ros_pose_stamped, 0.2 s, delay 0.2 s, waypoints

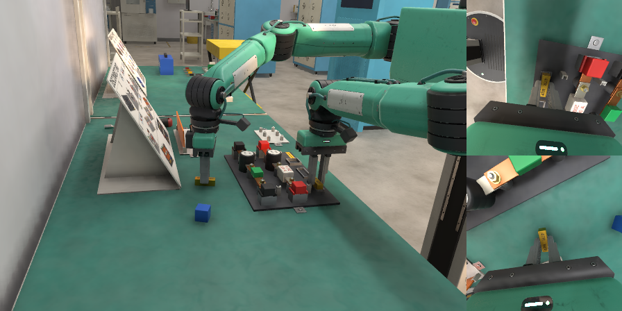R 724 13 823, -1 0 -100, 24 97 0, 15. L 455 72 828, 0 0 -100, 100 0 0, 15. Base. Camera 862 861 1229, -22 -90 -38, -97 22 4
right_pose: {position: {x: 0.7237, y: 0.0127, z: 0.8232}, orientation: {x: -0.121, y: -0.993, z: -0.002, w: 0.004}}
right_gripper: {position: 0.0148}
left_pose: {position: {x: 0.4550, y: 0.0724, z: 0.8282}, orientation: {x: -0.708, y: -0.706, z: -0.002, w: 0.001}}
left_gripper: {position: 0.0148}
base: {forward: 0.0000, left: 0.0000, turn_left: 0.000}

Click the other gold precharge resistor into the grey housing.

right_pose: {position: {x: 0.7233, y: 0.0121, z: 0.8233}, orientation: {x: -0.120, y: -0.993, z: 0.003, w: 0.004}}
right_gripper: {position: 0.0003}
left_pose: {position: {x: 0.4554, y: 0.0727, z: 0.8311}, orientation: {x: -0.706, y: -0.708, z: 0.001, w: 0.000}}
left_gripper: {position: 0.0477}
base: {forward: -0.0009, left: -0.0001, turn_left: 0.000}
